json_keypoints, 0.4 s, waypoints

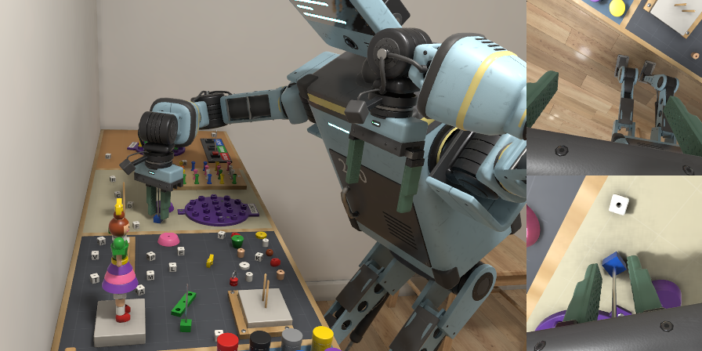R 478 -305 27, -1 0 -100, 49 -87 0, 28. L 321 244 280, 0 0 -100, 0 -100 0, 110. Base. Camera 876 809 576, -49 -80 -35, -86 50 8
{"right": {"points": [478.6, -305.2, 147.1, 466.1, -284.2, 27.2, 489.6, -326.2, 27.1]}, "left": {"points": [321.0, 244.6, 400.2, 321.1, 179.4, 280.3, 320.9, 309.4, 280.1]}, "base": [0.0, 0.0, 0.000]}

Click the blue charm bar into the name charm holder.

{"right": {"points": [478.6, -306.2, 148.2, 472.5, -296.6, 28.2, 483.3, -315.9, 28.1]}}
